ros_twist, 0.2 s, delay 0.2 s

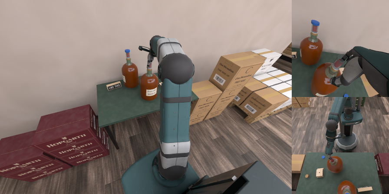R 663 -236 380, 17 18 -97, 75 -66 1, 38, tips 15 10 124, 15 83 125, 7 43 74. Camera 10 136 794, 61 -32 -72, -47 -88 0

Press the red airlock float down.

twist: {linear: {x: 0.003, y: 0.001, z: 0.000}, angular: {x: 0.00, y: 0.00, z: 0.00}}
gripper: {position: 0.038}
thumb: {thumb_x: 0.000, thumb_y: 0.000, thumb_z: 0.000}
index: {index_x: 0.000, index_y: 0.000, index_z: 0.000}
middle: {middle_x: 0.000, middle_y: 0.000, middle_z: 0.000}
